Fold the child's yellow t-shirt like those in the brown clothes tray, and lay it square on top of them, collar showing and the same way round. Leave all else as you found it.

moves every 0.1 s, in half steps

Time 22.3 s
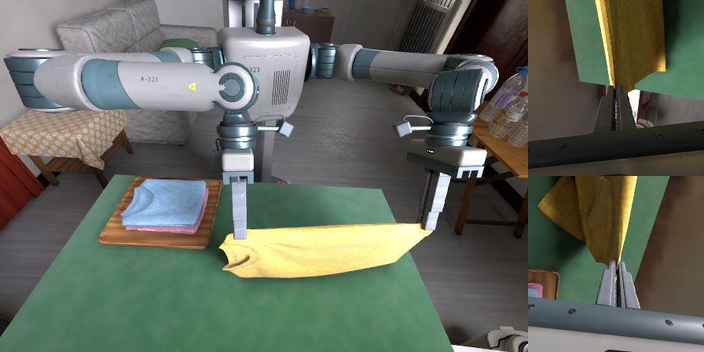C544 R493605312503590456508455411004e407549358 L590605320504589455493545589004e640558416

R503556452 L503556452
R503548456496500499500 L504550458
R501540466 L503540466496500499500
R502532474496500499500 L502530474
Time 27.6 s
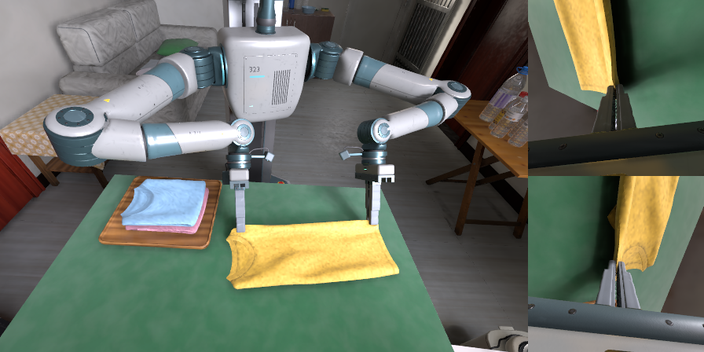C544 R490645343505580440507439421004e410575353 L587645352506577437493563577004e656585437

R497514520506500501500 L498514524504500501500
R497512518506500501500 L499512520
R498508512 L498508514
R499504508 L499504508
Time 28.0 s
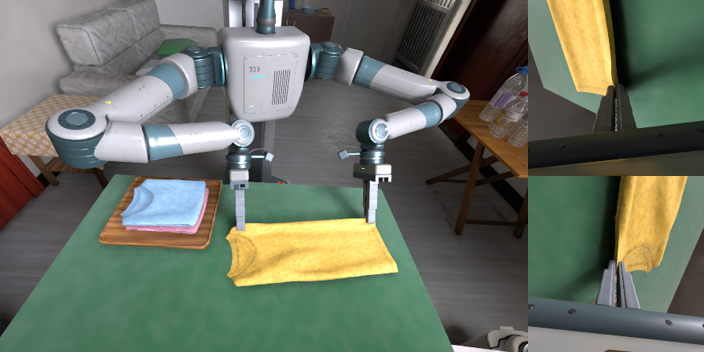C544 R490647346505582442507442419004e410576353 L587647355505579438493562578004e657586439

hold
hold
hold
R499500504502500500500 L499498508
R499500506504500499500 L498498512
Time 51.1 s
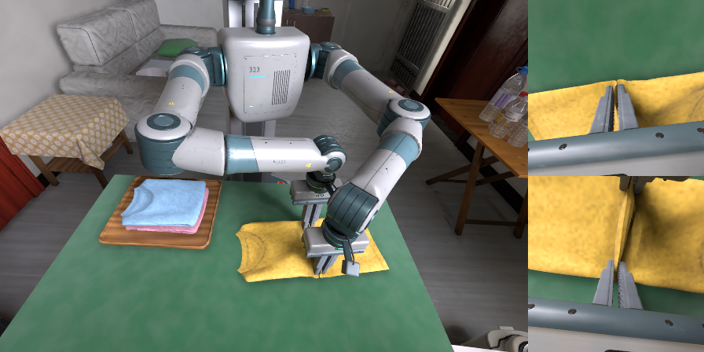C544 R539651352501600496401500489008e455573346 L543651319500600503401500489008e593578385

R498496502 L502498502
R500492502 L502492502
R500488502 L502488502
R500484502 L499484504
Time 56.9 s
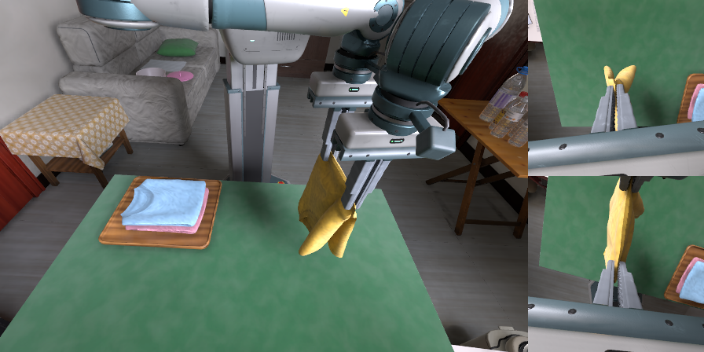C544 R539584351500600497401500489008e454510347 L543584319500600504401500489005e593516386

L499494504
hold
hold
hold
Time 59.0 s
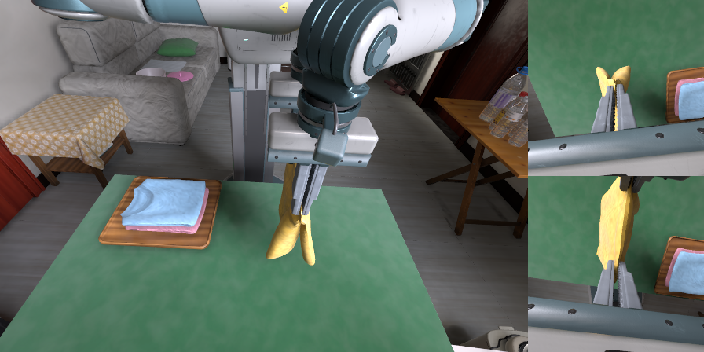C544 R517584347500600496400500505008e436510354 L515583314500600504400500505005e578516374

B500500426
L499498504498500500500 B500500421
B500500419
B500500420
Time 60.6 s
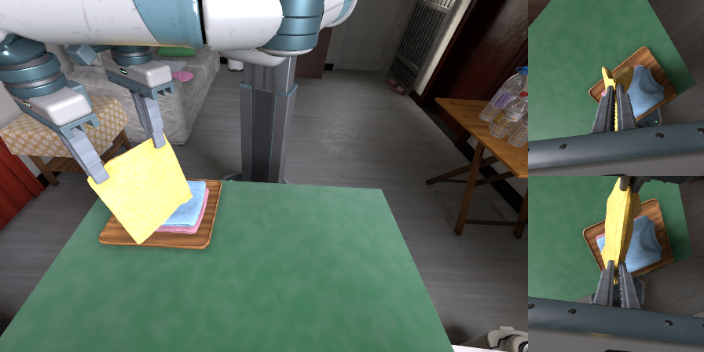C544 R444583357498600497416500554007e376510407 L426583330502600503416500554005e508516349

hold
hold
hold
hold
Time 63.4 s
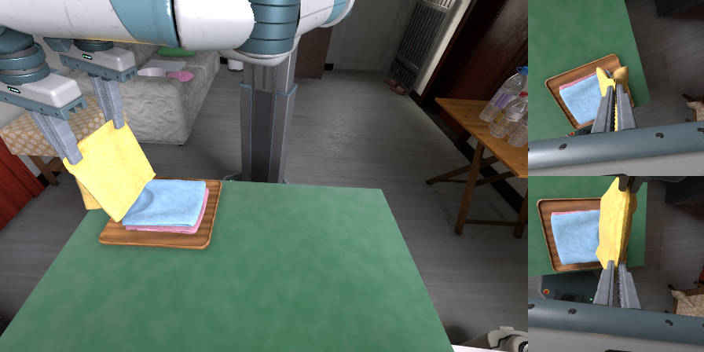C544 R414583374485599499403486521007e357507424 L407583342486599507403485521005e501518353

R432508532502476514500 L459506528502476514500
R432512532502476516500 L459510528502476514500
R437514529502478514500 L461514526502478514500
R441516527502478514500e472502536 L464516525502480514500
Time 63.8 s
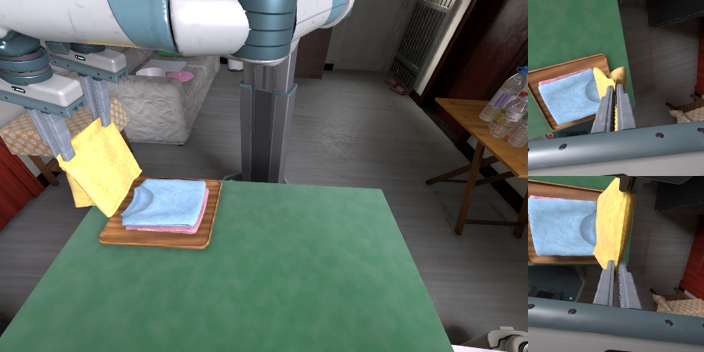C544 R403585379478597498403478509007e352508431 L400585346479598505403478509005e500520353

R450516523502482512500 L471516520502482512500
R459512518502484510500 L477514517502484510500
R472508514 L484508512501488508500
R482504509501492506500 L491506509
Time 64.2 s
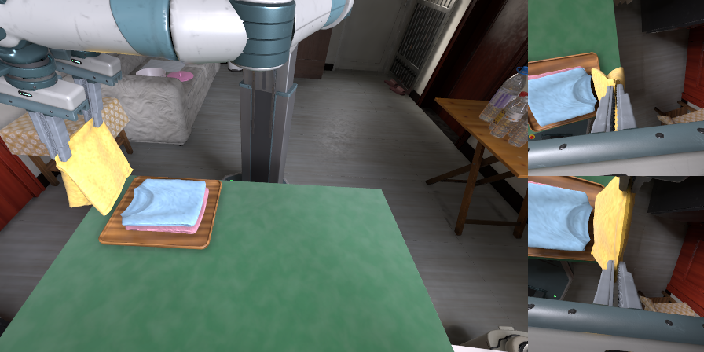C544 R396587381473596497404473501007e349508435 L396587348473596504404473500005e499523353

R491502505
L499500504
R500500502500500500497
R502498502500500500500
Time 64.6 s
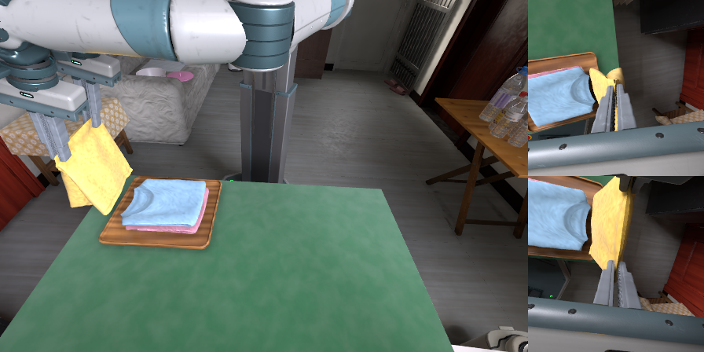C544 R395588381472596496404472500007e349508436 L395588349472596503404472500005e499523353

hold
hold
hold
hold
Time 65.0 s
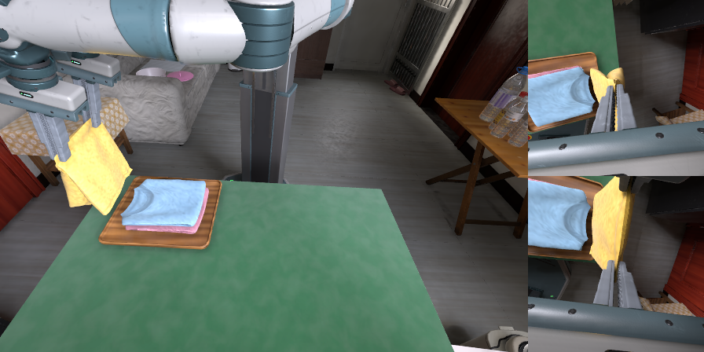C544 R395588382472596496404472500007e348508436 L395588349472596503404472500005e499523353

hold
hold
R506498501
L506498501
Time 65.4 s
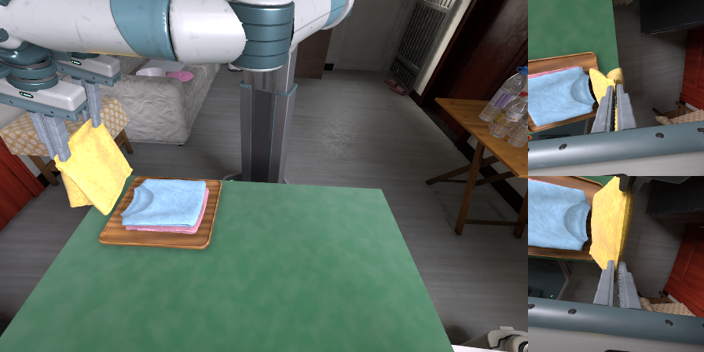C544 R395588381472596496404472500007e348508436 L395588349473596503404472500005e499523353

hold
hold
hold
L502496502
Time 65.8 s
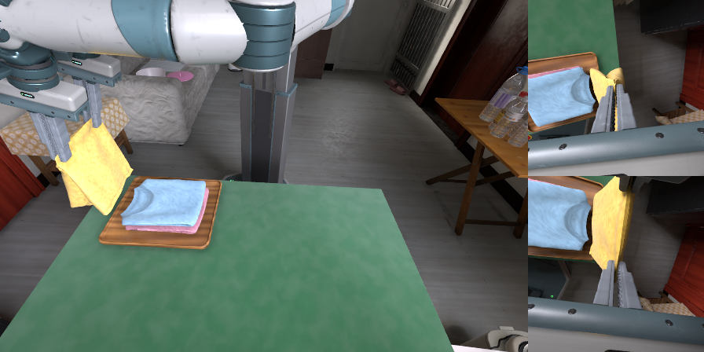C544 R396588381472596496404472500007e349508436 L396588349472596503404472500005e499523353

hold
hold
hold
hold
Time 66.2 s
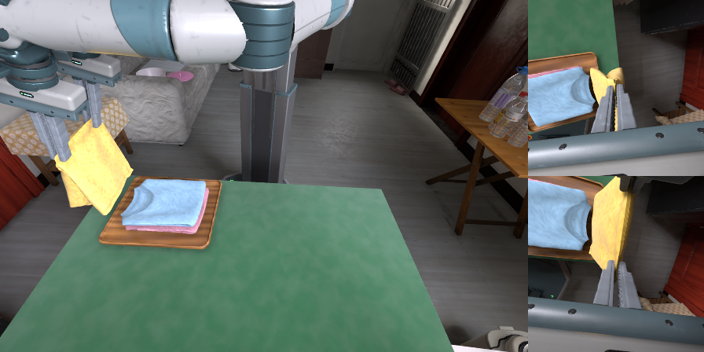C544 R395588381472596496404472500007e349508436 L395587349473596503404473500005e499523353

hold
hold
R504500503 L504502503
R504504503 L506506501500498502500
R506512501499498504500 L508514501
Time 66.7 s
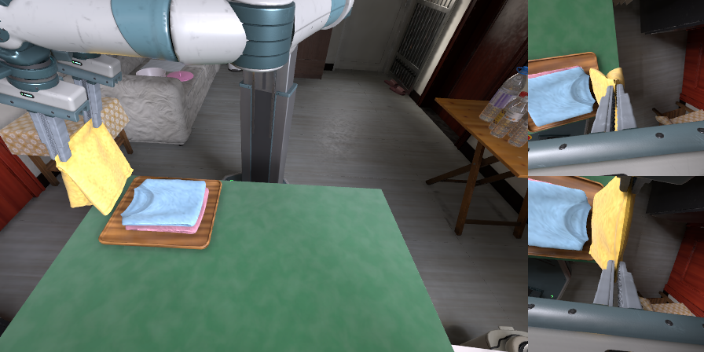C544 R396588381472596496404472500007e349508436 L395588349472596503404472500005e499524353

R508522501 L510520502501498506500
R514530500499500508500 L514530502501500506500
R518536501501500508500 L518536501501500508500
R526538502500500510500 L524538502500500510500
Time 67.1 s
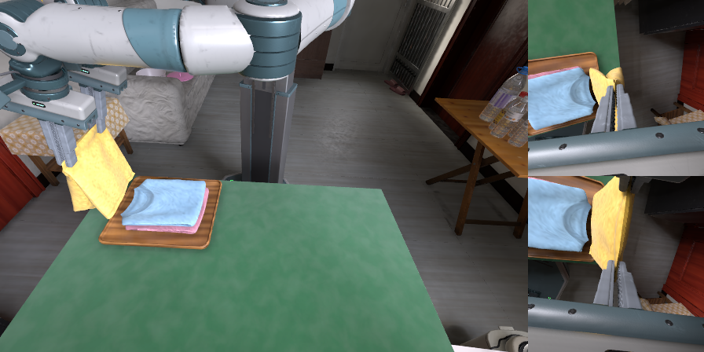C544 R397592381470595496405470500007e350511433 L397592349470595503405470499005e503527352

R530538501500500510500 L530538501500498512500
R538534502500498510500 L538532502500500512500
R544528501498498512500 L546528501500500512500
R552522502500500512500e550512441 L552522502500500510500
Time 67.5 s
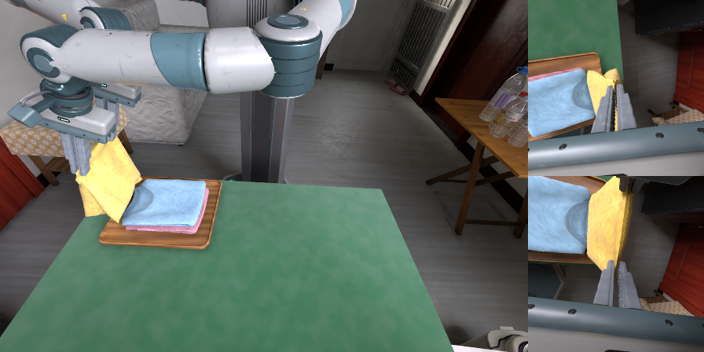C544 R402598381465593496406465499007e355514426 L402598349464593503407464499005e511532349

R556520503500500512500 L556520503500500510500
R559520501500500510500 L558518503500500510500
R559520501500500510500 L559520501502500510500
R556522503500500510500 L556522503500500510500
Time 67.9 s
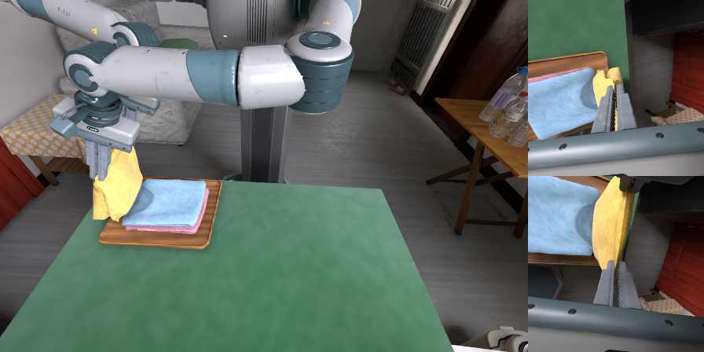C544 R410602381459591496409459499007e363516417 L410602349459591503409459499005e523536345

R554524502500500510500 L554524502500500510500
R552526502499500508500 L552526502500500510500
R550528502499500508500 L552528502501500508500
R548528501499500508500 L548528501501500508500e561522497
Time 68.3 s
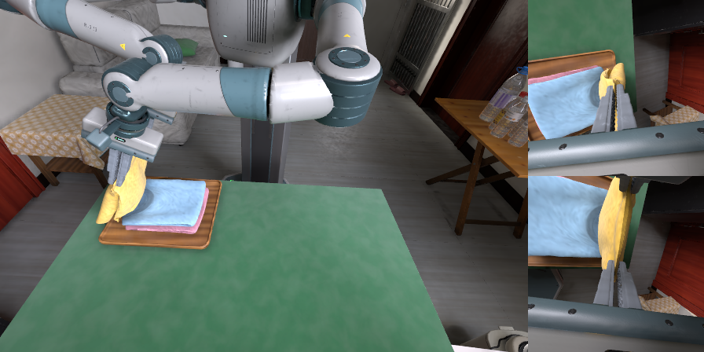C544 R418606382455589496411455500007e372520409 L418606349454589503411454499005e534540344

R544528503501500508500e559508457 L544526503501500508500
R538524504501500508500e554496462 L538524502
R530520503e547488469 L530520503499500506500
R522514501499500504500e536490477 L522514503
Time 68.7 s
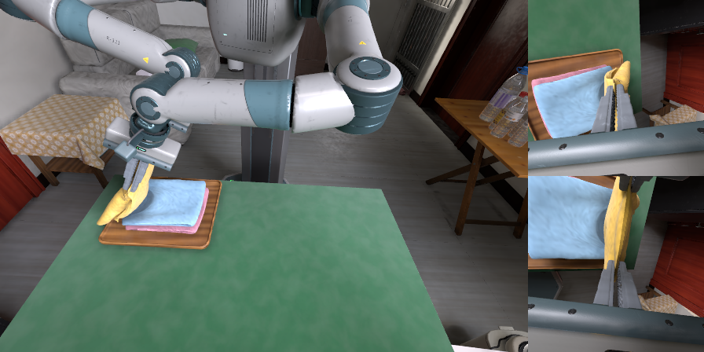C544 R425610382451587496413451500007e381521403 L425610349451587503413451499005e542543344

R514508502e520500487 L514508502499500504500
R508504503e511500494 L508504503
Re502504498
hold
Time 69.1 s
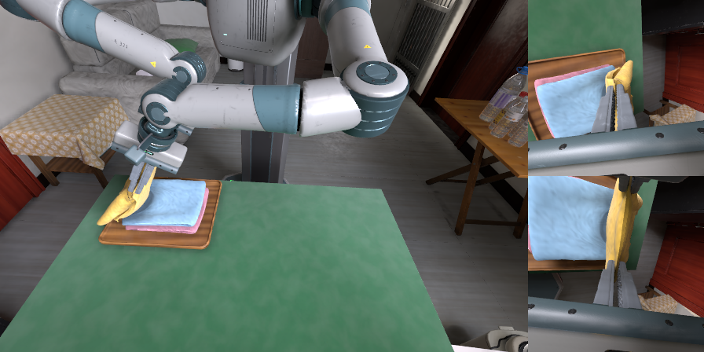C544 R426611382450587496413450500007e384520401 L426611349450587503413450499005e545544344

hold
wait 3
R500498502 L498498502
R498498502
hold
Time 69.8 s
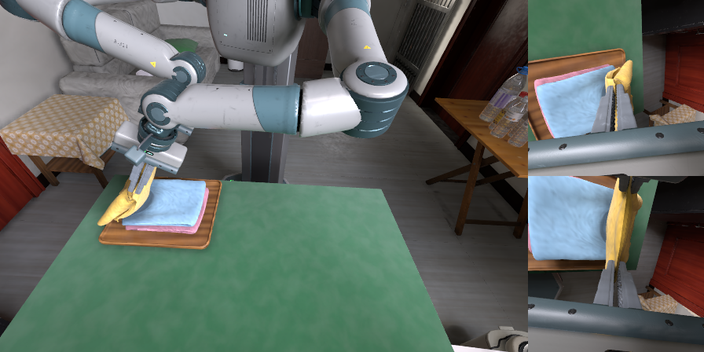C544 R426611382450587496413450500007e383520401 L426611349450587503413450499005e545544344

hold
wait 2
R504500503500500502500 L504500503
R508504503 L506502503500500502500
R516508504499500504500 L514506502
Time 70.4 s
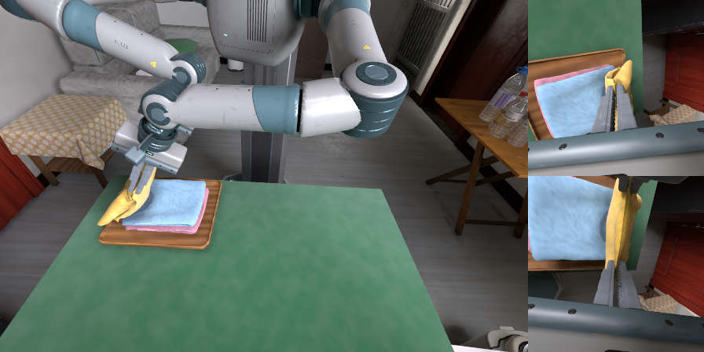C544 R426612382450587496413450500007e384520401 L426612349450586503413450499005e545545344

R522512503501500506500 L522510503499500504500
R530518503501498506500 L532518503501500506500
R538524502501498508500 L538524502501500508500
R544530501501500508500 L544530501500500510500
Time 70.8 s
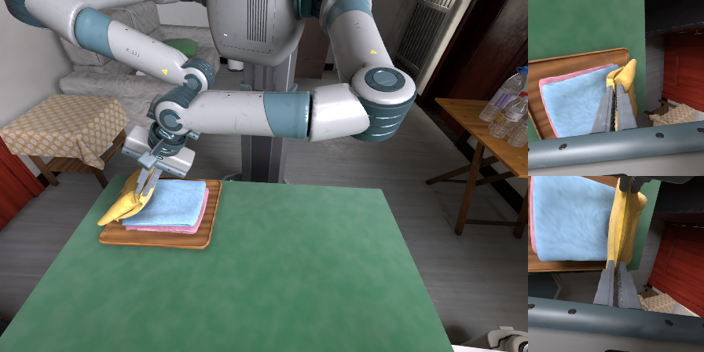C544 R429614382448585496415448499007e389523398 L430614349448586503414448499005e550547345

R548532501500500510500 L546532501500500510500
R548534501500500510500 L548534501500500510500
R548536503498500510500e575520471 L548534503500502510500
R548538503498500510500e584508470 L548536503498500510500
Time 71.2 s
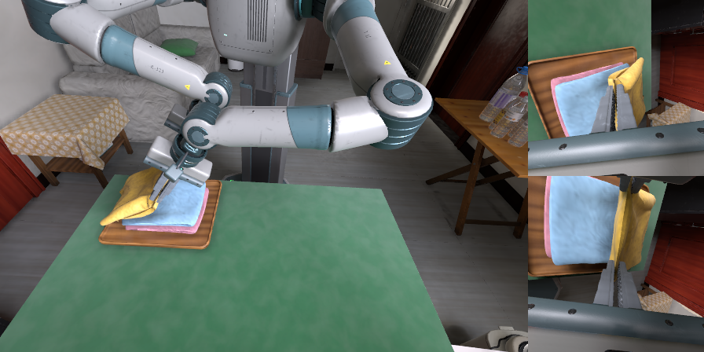C544 R438620382443582497418443499007e400529394 L438620349443582504418443499005e560552346

R546538503498500510500e585506473 L546536503498500510500
R546538503500500510500 L546538503498500510500
R544538503500500510500 L544538501500500510500
R544540503500500510500 L544540503500500510500
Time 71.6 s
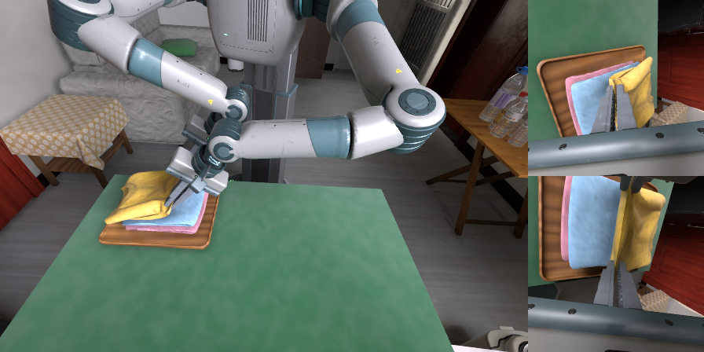C544 R445626382439579497421439499007e413531390 L445626349439579503421439500005e569556349

R542540502498498510500 L542540504500500510500
R540540502498498510500 L542540502500500510500
R540538502499498508500 L540538504499500508500e542516519
R534534503499500506500 L534532501499500508500
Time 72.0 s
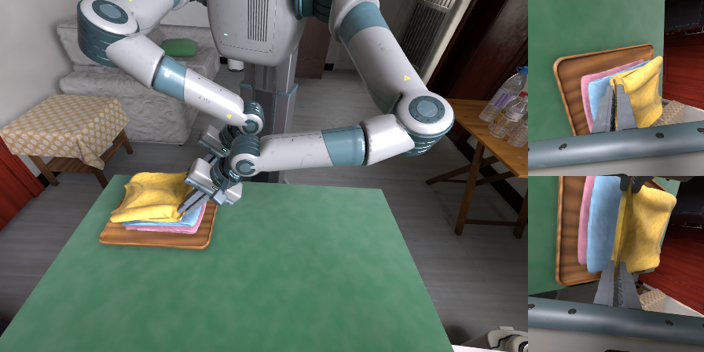C544 R452632382435575496424434499007e423538389 L452632349435576503424435499005e578560353

R528528502499500504500 L528526502
R520520503499500504500 L520520503
R514512502 L512512504500500502500
R508506503 L508508503
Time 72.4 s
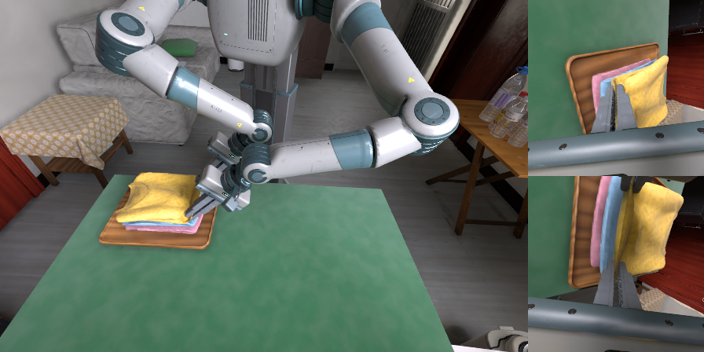C544 R456636382433574496426433499007e429542389 L456636349433574503426433500005e581561355

L504502503
hold
hold
hold
R498496502500500498516 L500496502500500500518
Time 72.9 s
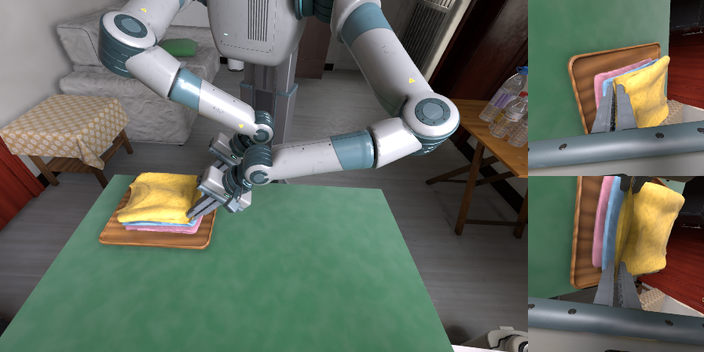C544 R456637382433574496426433499007e430542389 L456637349433574503426433500005e582562355

R498494502
R498494502500502498500
R500494502 L499496504
R506494501498502498500 L506492503500500498500
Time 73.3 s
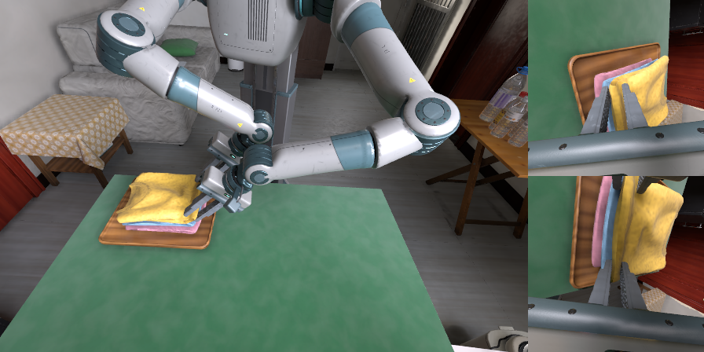C544 R456636382433574496426433499023e429542389 L456636349433574503426433500023e582561355

R514490502499500496500 L514488502501500496500
R524484502500500490500 L524484502500500490500
R532478503500500486500 L532480503500500486503
R538472502499500480500 L538472504499500480500
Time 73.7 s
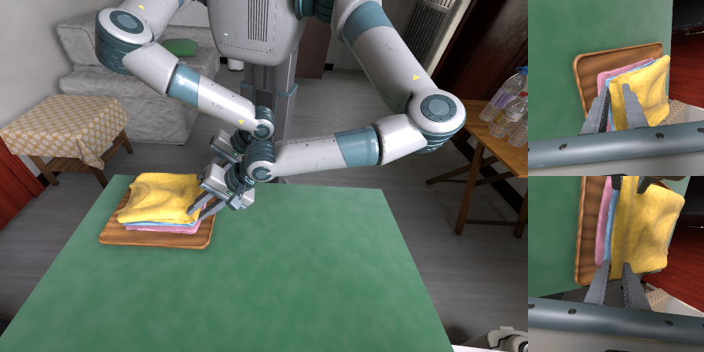C544 R458635382435576496424435500023e428540389 L459635349435576503424435499024e584559355

R542466502500500474510 L542464502500500474507
R542456504499500467500 L540454502501500468500
R538444506500500464518e443456501 L538444500500500464518e472434469
R531430509500500460500 L531430495500500460500e455422463
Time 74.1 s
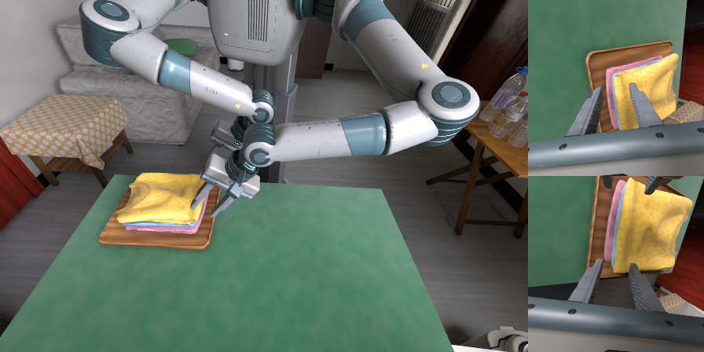C544 R466629382449586496414449500051e423536389 L466629349448585503415448499051e583552352

R524418514501500458526 L524420490499500455526e440412458
R517408521501500456500 L517408482501500454500
R512402528499500455525 L512402478499502453525
R507398535501500458500 L506396473501502456500
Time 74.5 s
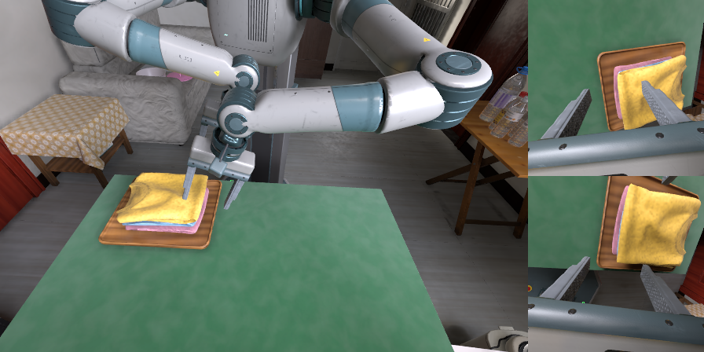C544 R469616384470595496405470499103e408528391 L469616346469595503405469499103e573538346

R502398537500500460525 L503396470501500458526
R500404538500500462500 L501402470500500462500
R500412536501500466500 L500410472499500465500
R499428530500500472500 L500426476498500471500
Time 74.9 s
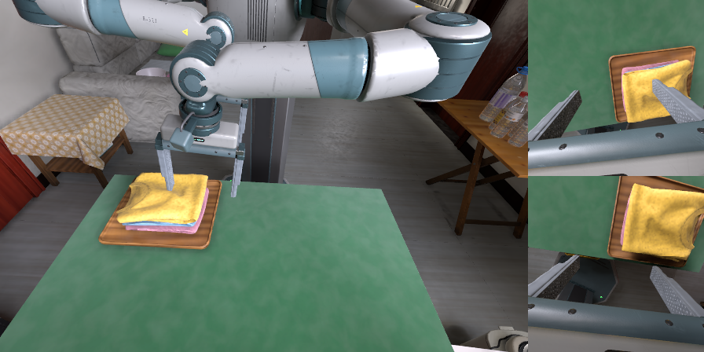C544 R469601390491600496400491499128e392522397 L470601341490599504400490499128e561525342

R499446522501500480500 L499444482499500480500
R500466514 L500466490500500488500
hold
R501492504
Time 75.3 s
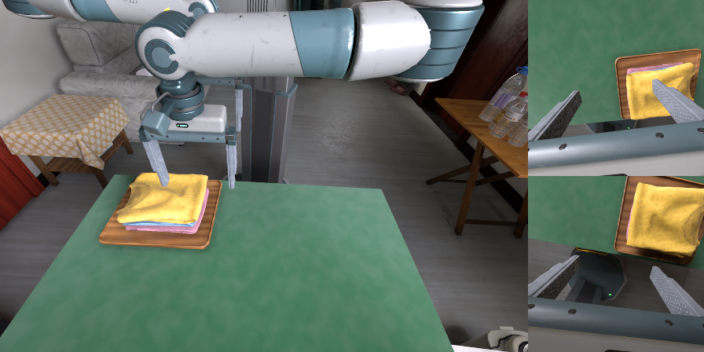C544 R469594392500600496400500499128e385519400 L469594339499600504400499499128e555520341

hold
L500496502
hold
hold
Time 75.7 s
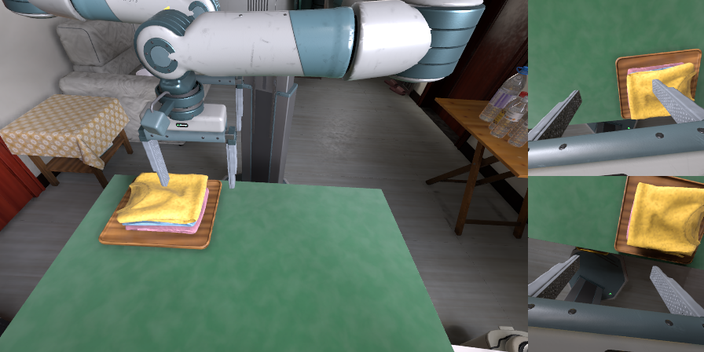C544 R469594392500600497400500499128e385519400 L470594338499600504400499499128e555520341

hold
hold
hold
hold
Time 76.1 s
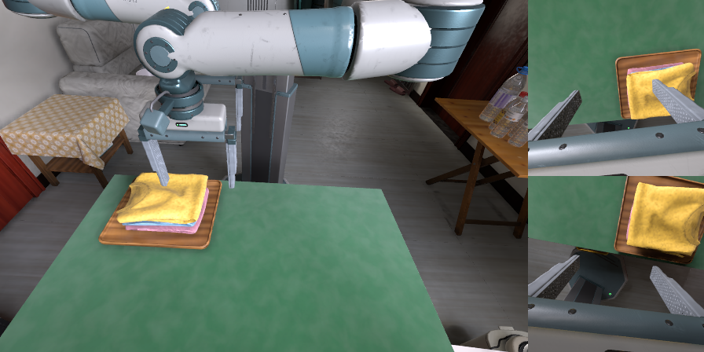C544 R469594392500600497400500499128e385519400 L469593338499600504400499499128e555520341

hold
hold
hold
hold
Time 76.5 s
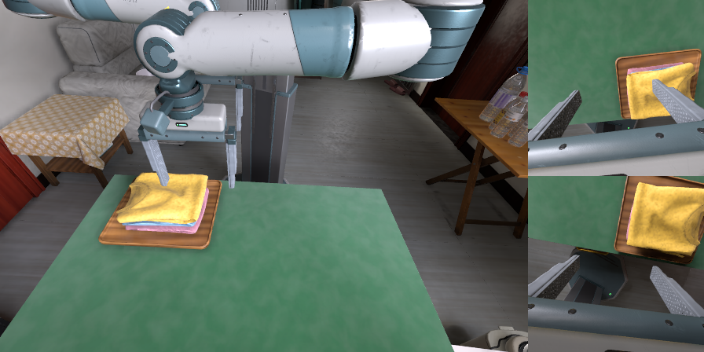C544 R469594392500600497400500499128e385519400 L469593338499600504400499499128e555520341

done
